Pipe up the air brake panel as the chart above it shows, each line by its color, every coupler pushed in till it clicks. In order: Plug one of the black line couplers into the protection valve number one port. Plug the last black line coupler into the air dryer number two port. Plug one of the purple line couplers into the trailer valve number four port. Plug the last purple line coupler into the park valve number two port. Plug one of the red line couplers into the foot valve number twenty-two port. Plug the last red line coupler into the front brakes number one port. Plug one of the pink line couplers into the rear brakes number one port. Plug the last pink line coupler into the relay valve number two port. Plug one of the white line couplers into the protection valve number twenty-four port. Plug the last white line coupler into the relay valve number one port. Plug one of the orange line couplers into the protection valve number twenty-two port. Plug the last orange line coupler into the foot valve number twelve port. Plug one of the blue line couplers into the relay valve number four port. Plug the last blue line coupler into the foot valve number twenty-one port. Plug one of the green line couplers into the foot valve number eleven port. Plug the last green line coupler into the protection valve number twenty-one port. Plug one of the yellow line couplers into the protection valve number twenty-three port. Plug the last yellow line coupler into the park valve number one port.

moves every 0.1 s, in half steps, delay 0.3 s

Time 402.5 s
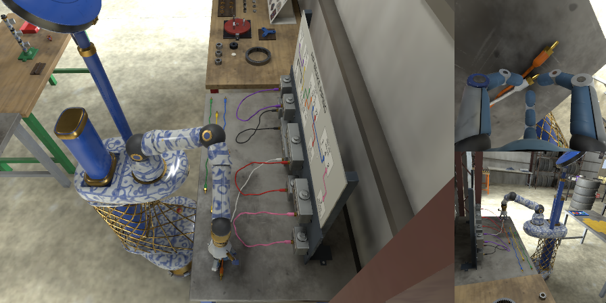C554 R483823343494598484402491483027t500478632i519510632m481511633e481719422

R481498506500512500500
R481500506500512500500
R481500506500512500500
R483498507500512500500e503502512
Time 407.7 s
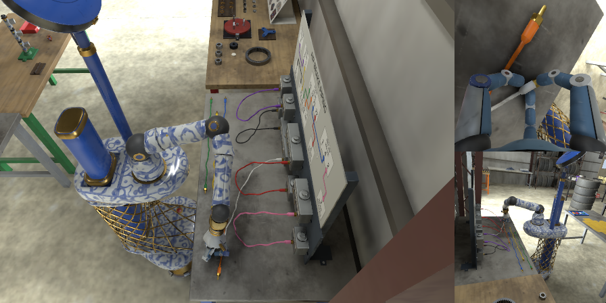C554 R475825351481592466402482506022t500482633i518509633m485509633e485725441

Rt500504497i492496496m507495496
R494512501t500506496i489494494m510494494
R494510501t500506497i489495494
R494506501499498507500
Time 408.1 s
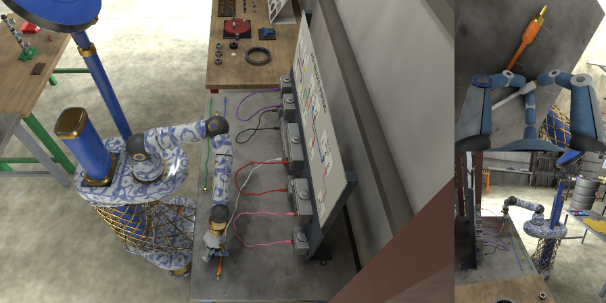C554 R475826351482592466402483506020t500483632i518509632m485508632e485725441

R496504502488498512500t500505498m509496495
R496500502476500519500
R496498502470502522500
R498498501468500521500t500505498i490496494
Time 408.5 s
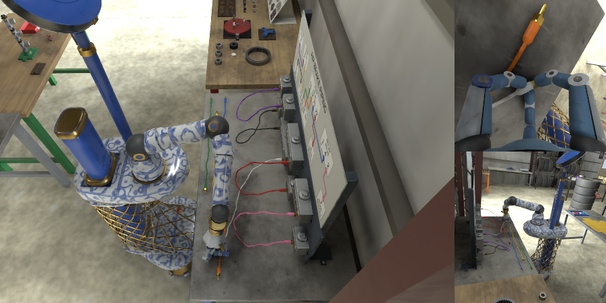C554 R475825351480592465402481506015t500485630i515507631m487507631e485727444

R498500501468498521500
R500500500468496521500
R500498500466492521500
R500496500469488518500
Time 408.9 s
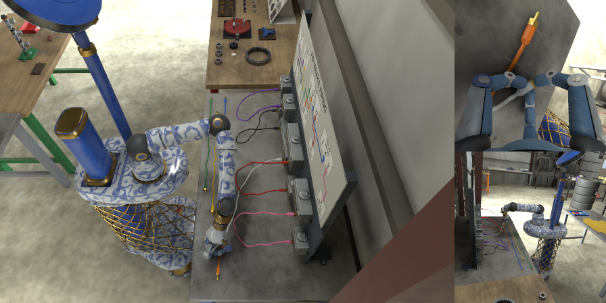C554 R474824351469579447405470511015t500486630i515506632m487507631e485744460

R499486498480486513500m510494494
R497478499492484506500
R497484499497488503500t500504499i491497495m508495496
R498494501t500503499i493498496m507496496
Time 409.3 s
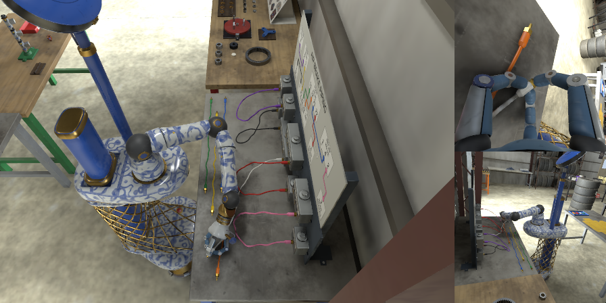C554 R475821350465560428409460511014t500486630i515506632m487508631e481759471

Rm507496496
hold
R500496500
R503480501502498499500
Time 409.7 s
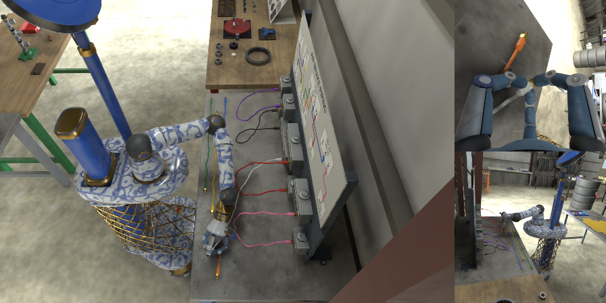C554 R474819350468559426409459507014t500486631i514506632m487507632e480757473

R503460503502492499500t500502499i494499496m507496497
R504444505502482499500
R506436508502472499500m506497497
R507436510504466498500
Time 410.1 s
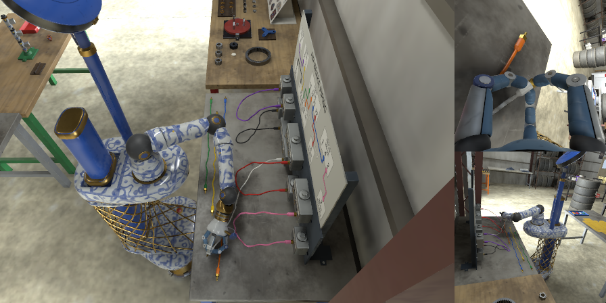C554 R475816351469559426409459506014t500486631i514506632m487507632e480752473

R507438512504464500500
R510438513506464499500
R515442515509464500500t500503498m507496495
R521444517512464502500t500504498i493498496m508496495
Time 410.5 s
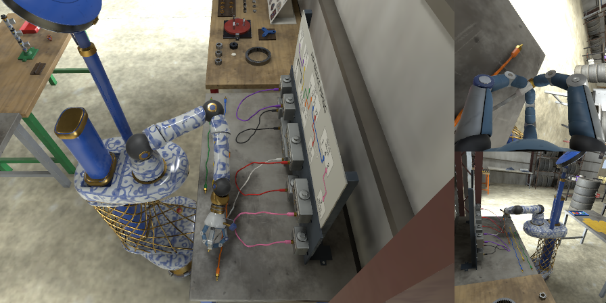C554 R477803352486561422409461485014t500486631i514506632m487507632e477723472

R527446521513464501500i493497495m509495494
R530450524518466501500
R535454526519468505500
R539458529520468506500i493497496
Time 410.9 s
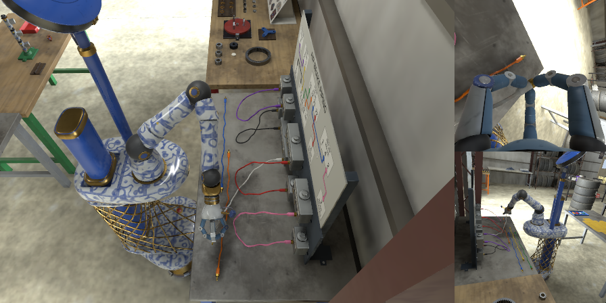C554 R482789357510568427419463455014t500486631i514506632m487507632e462692461

R542462532518468505500
R545466533515466504500
R547470534513464505500
R548476536511464506500
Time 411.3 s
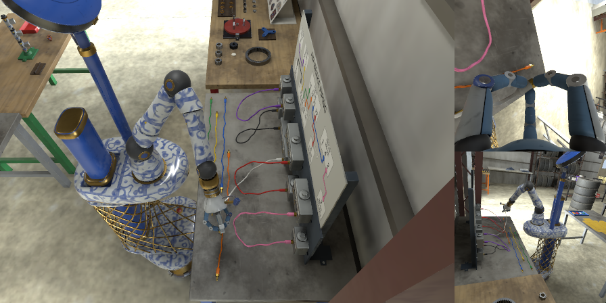C554 R489781362522576439432467435014t500486632i514506632m487507632e447678454

R548480536509464505500
R549482538505462502500
R549484538503462501500
R549486538503462501500
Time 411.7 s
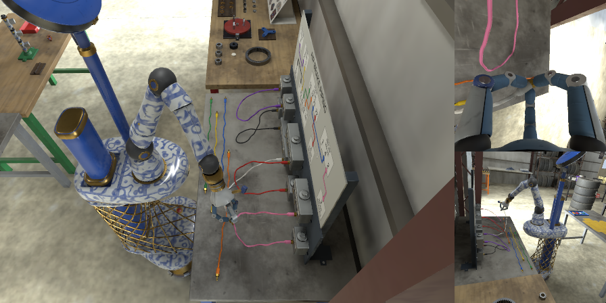C554 R501775371534583455456471415014t500486632i514506632m487507632e439673448

R549488538503460501500
R549488538503460501500
R549488538503462501500
R550488539503462501500
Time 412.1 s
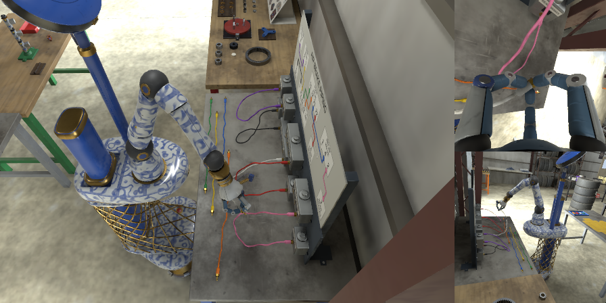C554 R511772378543584465479472406014t500486632i514506632m487507632e435670441

R552488539502462499500
R551488537501462497500
R549488538503462497500
R546490537501464493500
